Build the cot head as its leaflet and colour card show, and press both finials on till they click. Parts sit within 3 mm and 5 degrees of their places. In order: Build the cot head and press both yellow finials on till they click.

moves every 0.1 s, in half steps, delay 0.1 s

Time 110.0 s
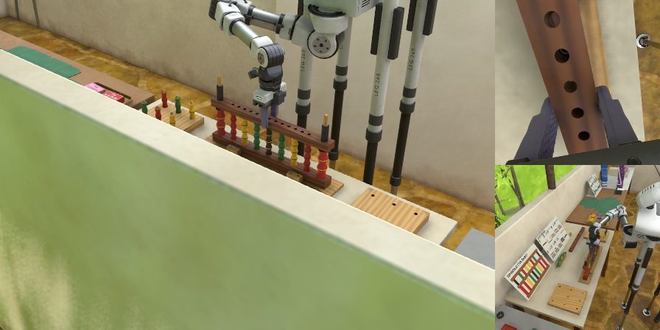C534 R518742669500600500563500578038e482676751

R500510500
R500502500
hold
hold
R500502500500500500526
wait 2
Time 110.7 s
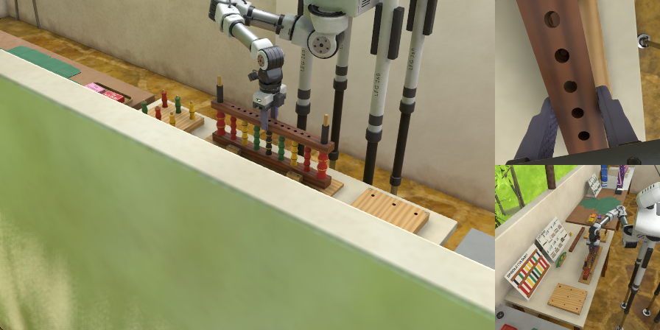C534 R518744670500600500563500578038e481676751

hold
hold
hold
R500492500
R500482500
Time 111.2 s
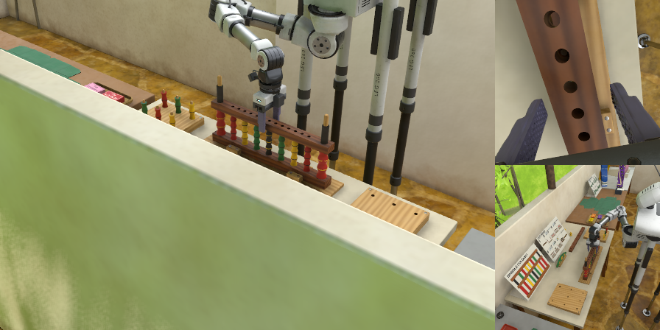C534 R518744670500600500563500578064e481677751

R494464507500498500500
R484448517500494500500
R464440533500490500500
R443442552500488500500
R427450567500484500480
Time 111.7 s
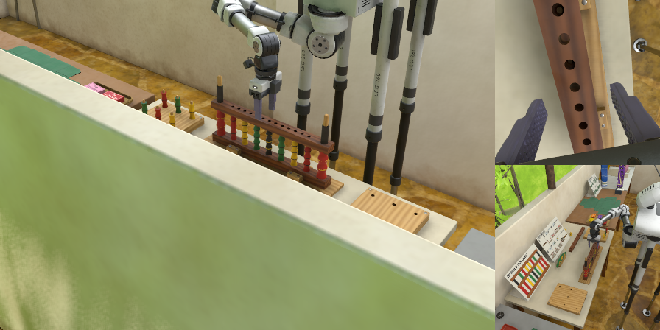C534 R514733674500600500559500581064e484673757

R419456576500482500500
R415464575500482500500
R411470574502480500500
R408480571502478500500e544506557
R402490568502478500500e544490549
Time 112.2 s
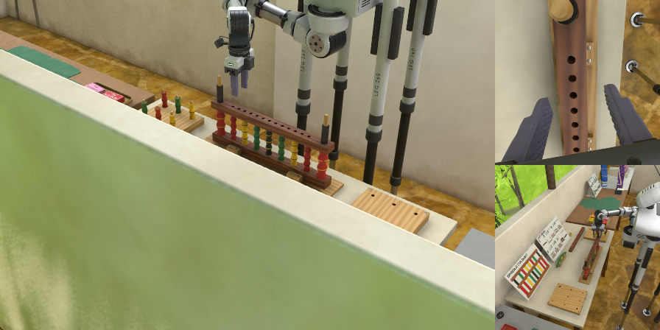C534 R493723693500600500545500589045e496678780

R400500567502478500500e534502539
R401510565502478500500e524518530
R403520566500478500500
R406530568500478502500
R411536572500478502500
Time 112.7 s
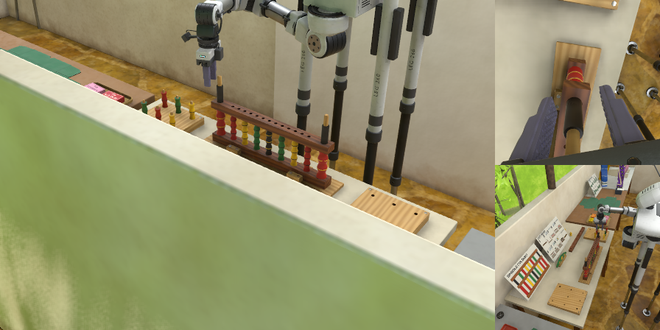C534 R468725710501600500528500596044e504680790

R418544577501480502500
R426550581501480502500
R433556583501482502500
R438560582502482500500
R438562582502484500500
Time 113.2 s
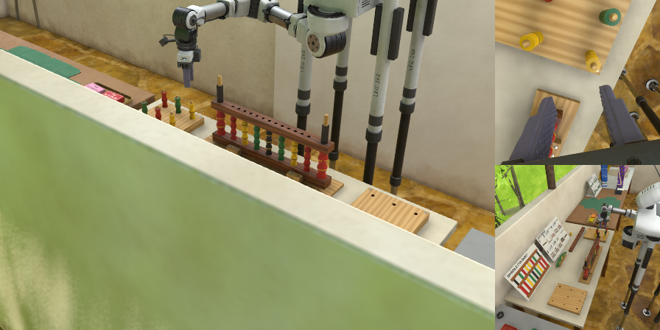C534 R450736730501600500511500599044e509689796

R442566573500484502500
R453568559500486502500
R469562538500490502500
R483548519502494500500
R493530504
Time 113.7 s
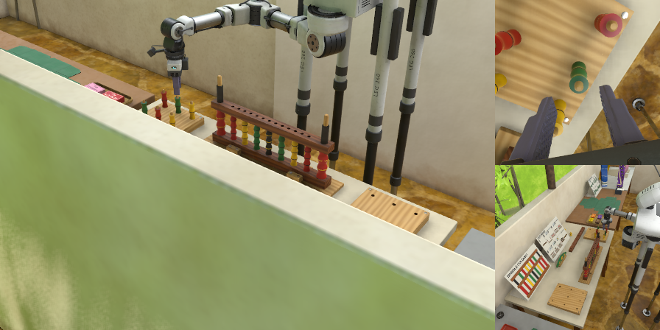C534 R438752745501600500499500600044e511697798

hold
hold
R500500500
hold
R500504500
R500526498
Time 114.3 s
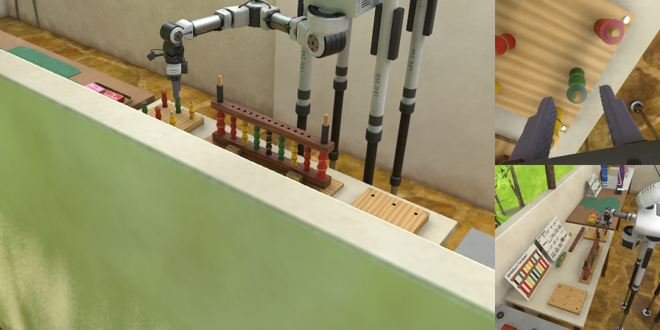C534 R438755745501600501498499600044e511698797

R502550499
R502560500
R500554500
R500532500
R500514500
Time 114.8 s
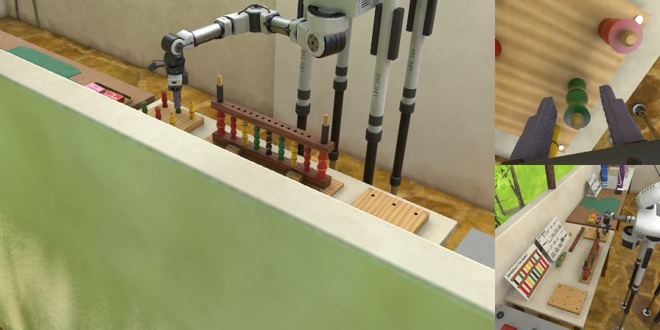C534 R438766745501600501498499600044e511703797

hold
R500500500500500502460
R500498500500500502460
R500498500500500500460
hold
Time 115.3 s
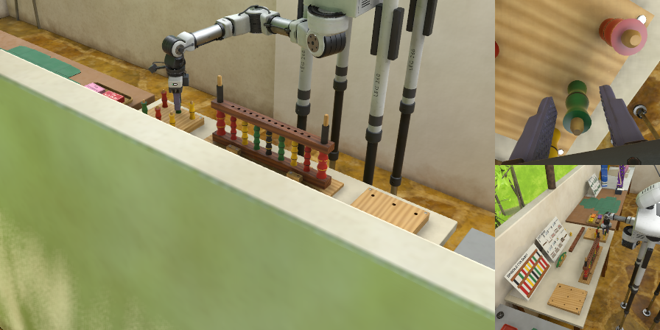C534 R438767745500600501498499600044e512704797

R500500500500500500460
hold
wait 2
R500498500
R500488500
R502474500
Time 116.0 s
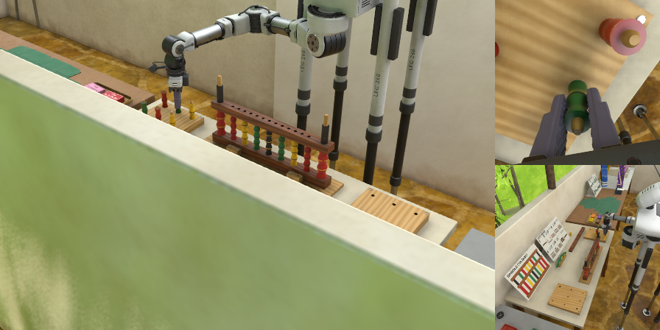C534 R438767745500600501499499600020e512704797

R510448500
R523428499e513468513
R546414496e524466520
R568414491
R583422478
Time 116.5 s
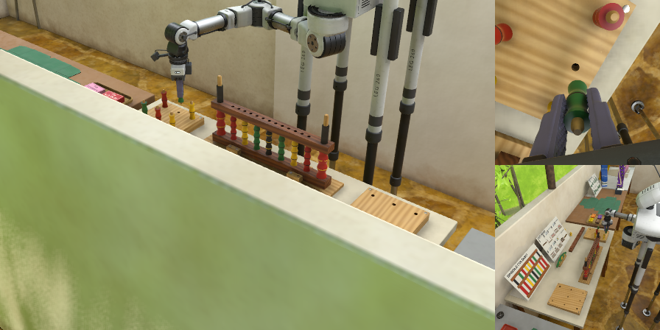C534 R443753745500600501499499600020e514698800

R591434464
R592446448
R590452439
R590460431
R587464426499500498500
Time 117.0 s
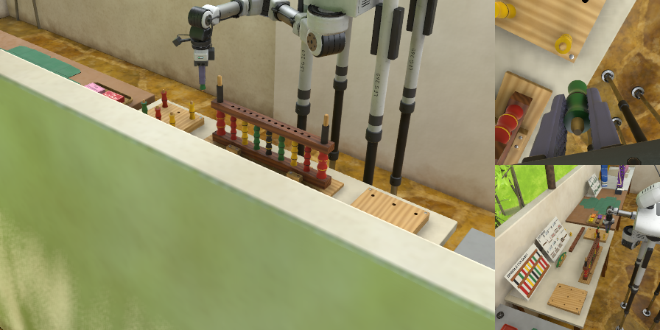C534 R464736735499600501499499600020e521690804

R586470420
R585470417
R584472415
R582472414
R580474412
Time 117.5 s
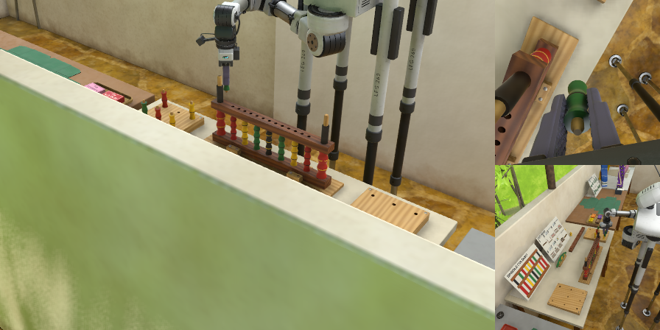C534 R486728716499600501499499600020e515683800

R580474412
R580476412
R580476412
R579476409
R577476407
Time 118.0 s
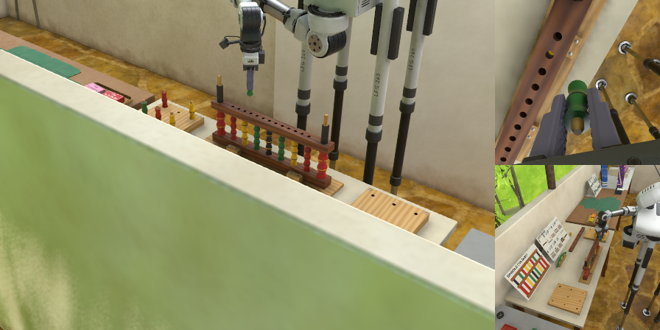C534 R505722694499600501499499600020e500672783

R577476407
R579478408e452458372
R579480408e453482360
R577482407e453504347
R577486407e471496350
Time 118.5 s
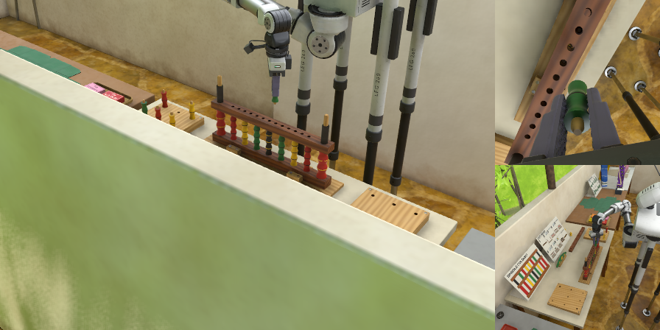C534 R525716671499600501499499600020e487661753

R574492410e485496355
R562506426e492512375
R549520441e496518405
R528530468
R513528487
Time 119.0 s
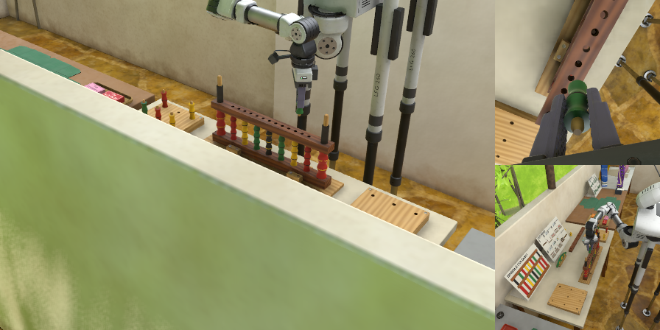C534 R541716651499600501499499600020e482662719

R503516497
R500506500
hold
hold
hold
R500520500
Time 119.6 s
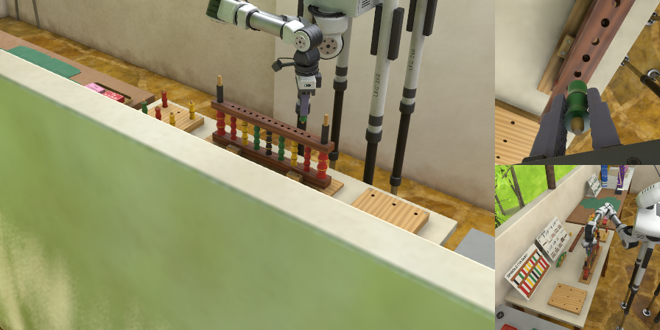C534 R543720650500600500499500600020e482663716

R500538500
R500546500
R500538500
R500530502
R500522500
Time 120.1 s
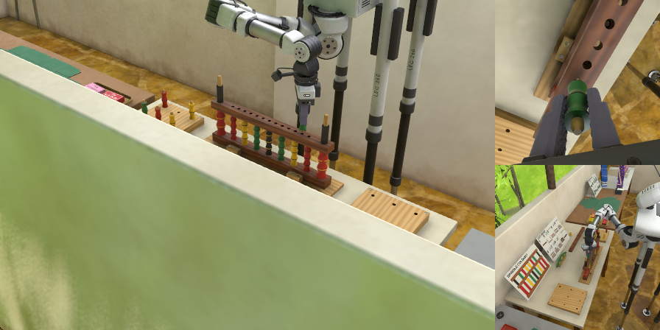C534 R543728650500600500499500600020e481666716

R500518500
R500516500
R500510500
hold
hold
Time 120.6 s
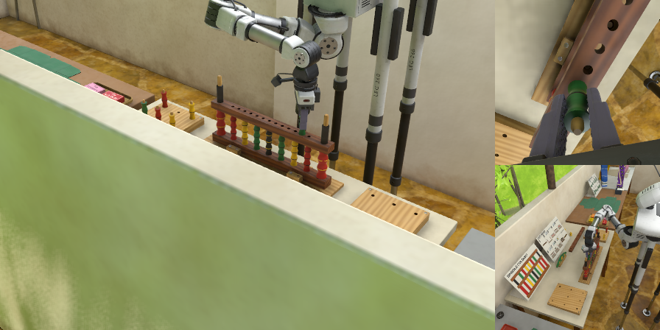C534 R543732650500600500499500600020e481668715

R500502500500500500524
hold
hold
hold
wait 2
R500492500
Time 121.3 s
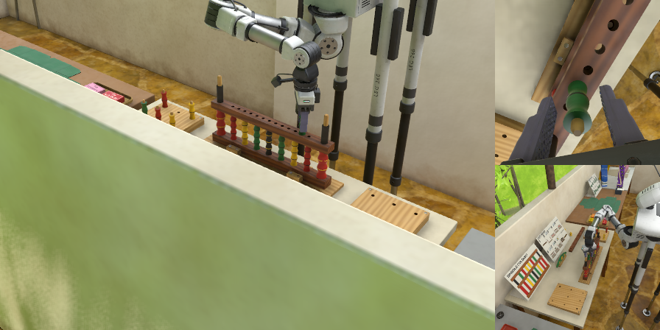C534 R543732650500600500499500600044e481668715

R500480500
R500462500
R498444500
R485438505
R464448514
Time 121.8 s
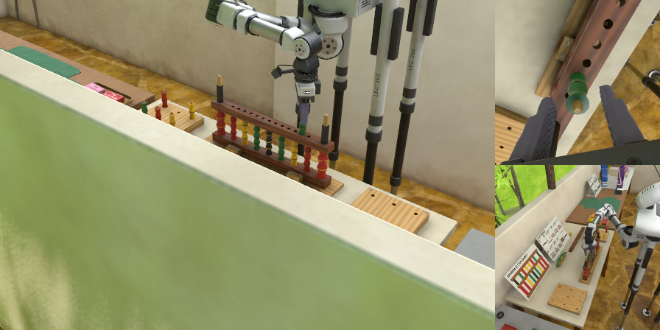C534 R542723650500600500499500600044e482665716

R438468527
R413486537
R397500544
R392508551
R393512553
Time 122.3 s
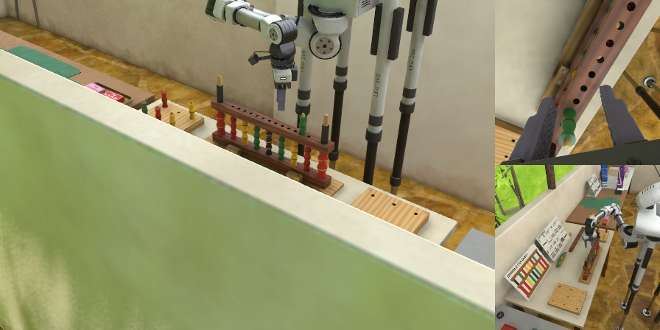C534 R523718658500600500499500600044e480668734

R395516556
R395520556
R395522556e522528581
R397522556e533494580
R396522558e534492574
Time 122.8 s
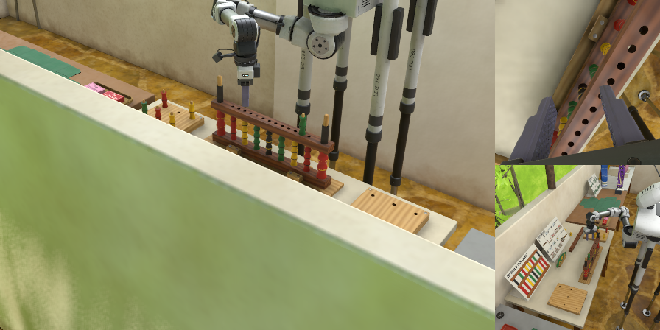C534 R497722672500600500499500600044e483679758

R398522560e531506563
R398524558
R400526561
R402526561
R403526566
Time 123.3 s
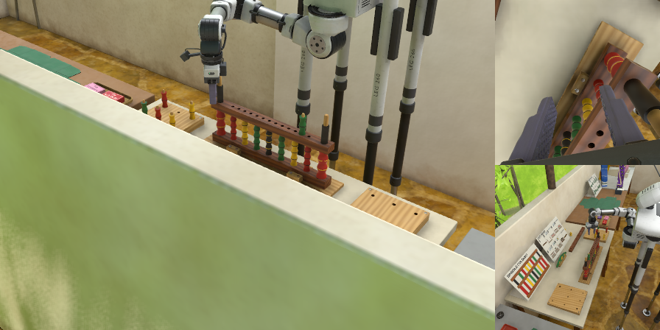C534 R472729687500600500498500600044e491681774

R405528566
R406530568
R408532569
R409534571
R411536572
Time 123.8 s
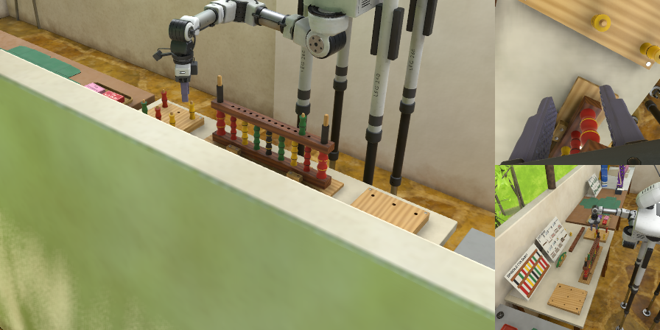C534 R448736705501600500498500600044e495687780

R412540570
R412542570
R420548563
R432554552
R453552534
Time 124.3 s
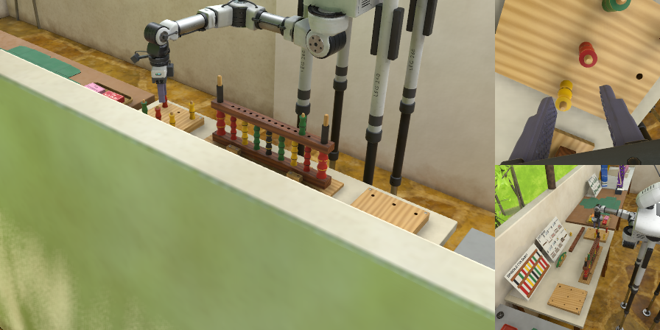C534 R427747722501600500499500600044e495692781

R476542515
R493528503
hold
hold
hold
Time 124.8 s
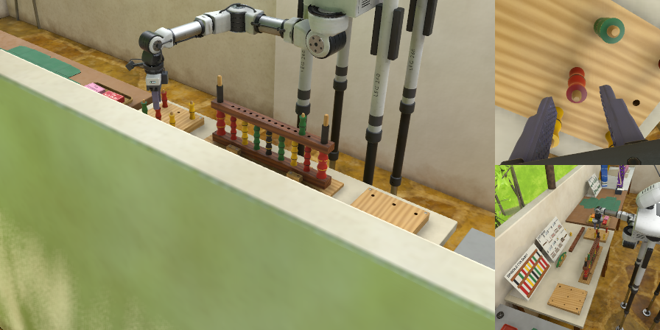C534 R423755726500600500498500600044e494696780

R498524500
R498550500
R500564498
R500554500
R502532500
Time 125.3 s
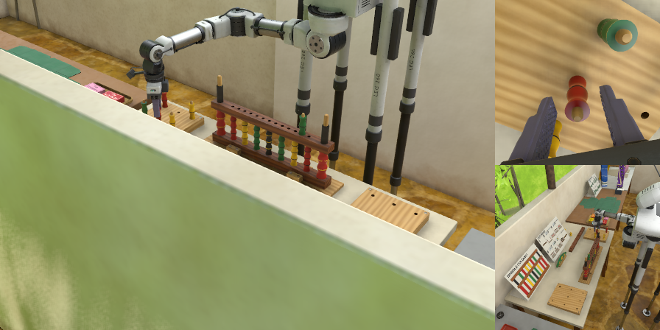C534 R422764725500600500499500600044e494700780

hold
R500500500
R498500500500500500460
R498500500500500500460
R500500500500500500460
hold
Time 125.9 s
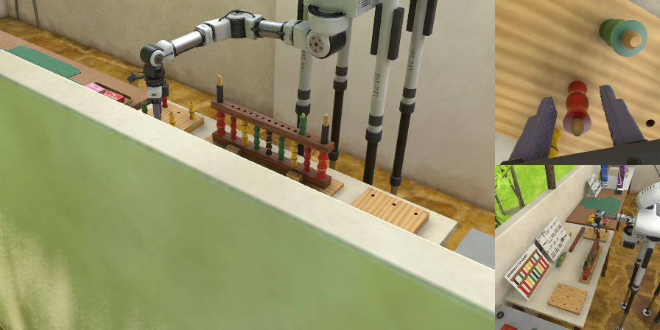C534 R422767726500600500498500600044e494702780

hold
R500500500500500500469
hold
hold
R500498500
R500488500
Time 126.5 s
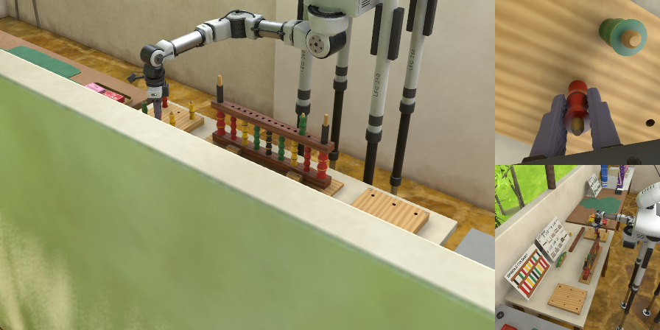C534 R422767726500600500499500600020e494702780

R500472498
R505444497
R514420495
R529404488e507458514
R546400478e509458512
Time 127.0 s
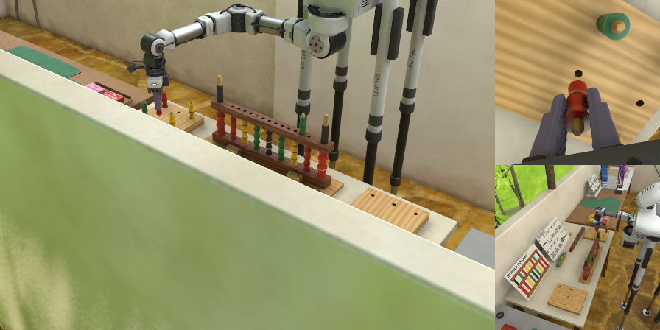C534 R424754725500600500499500600020e494697781

R560406465e511458513
R571416453e508462508
R579430442
R583442435
R586452430
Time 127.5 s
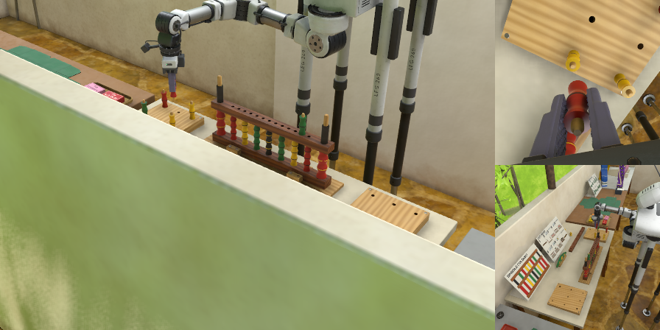C534 R441733714499600501499499600020e497687784

R591458427
R593464427
R595468428
R596472430
R598474430
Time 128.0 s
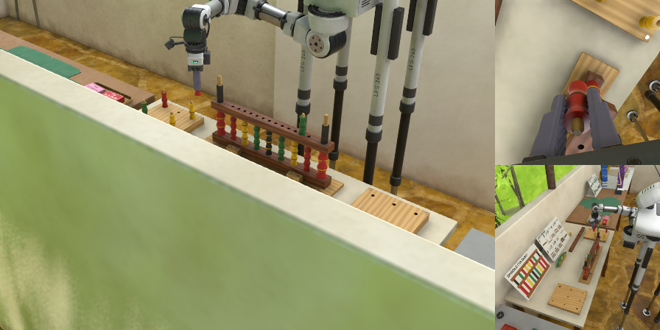C534 R463723696499600501499499600020e495680780

R600476433
R601478435
R605480438
R607480439
R606482441
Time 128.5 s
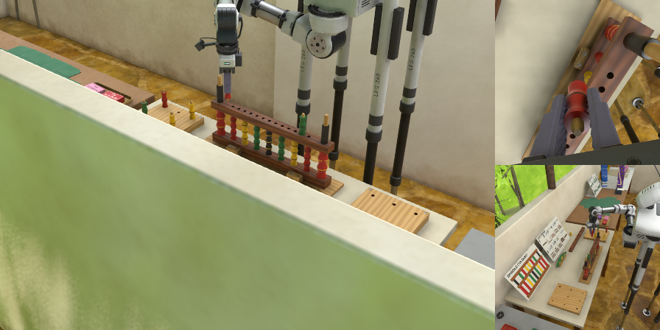C534 R488717680499600501499499600020e490673770

R608484443
R609488445
R609490447e487456423
R609492447e488460411
R606498449e479490397
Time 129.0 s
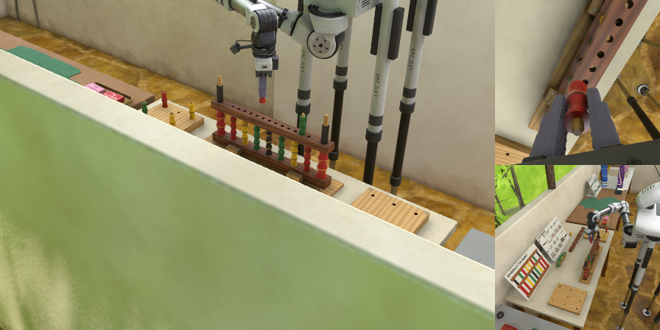C534 R515714667499600501499499600020e486663753

R590512455e477508404
R568526464
R540530478
R519528490
R504518499
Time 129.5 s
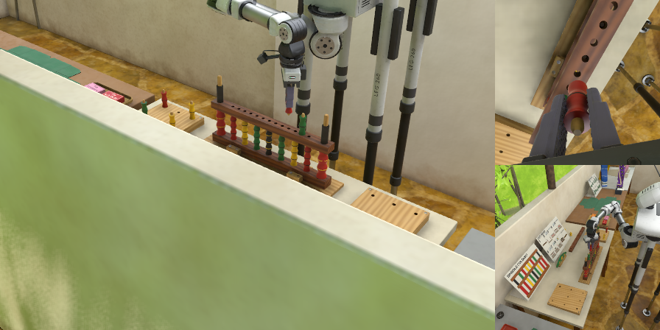C534 R533718658499600500499500600020e482661732

hold
hold
hold
R498520500
R498538500
R500546500
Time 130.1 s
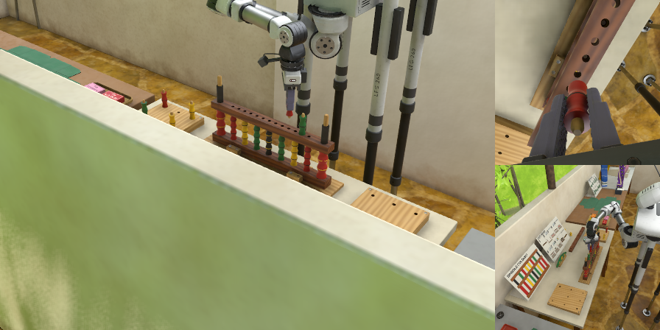C534 R533721658500600500499500600020e482663732

R500540500
R500530500
R500522500
R500518500
R500516500
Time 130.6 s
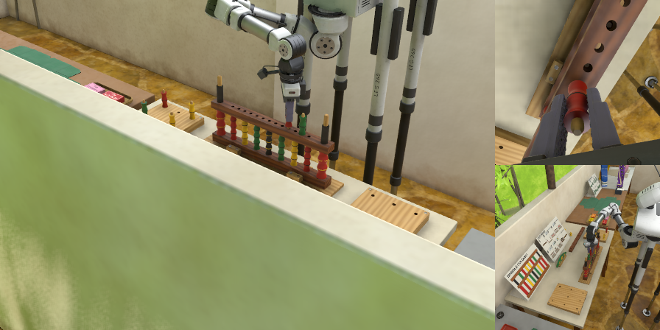C534 R533730658500600500499500600020e481666731

R500510500
hold
hold
R500502500500500500524
hold
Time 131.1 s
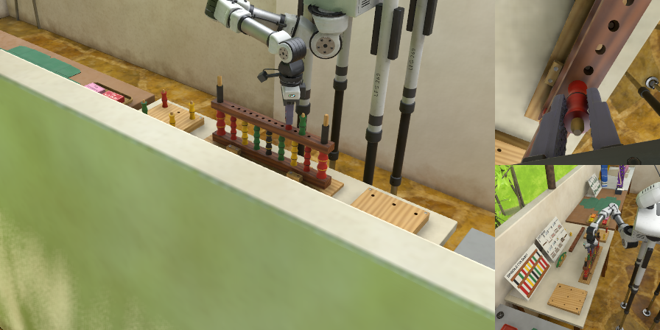C534 R533732658500600500499500600020e480667731

hold
hold
hold
hold
R500494500
R500482500
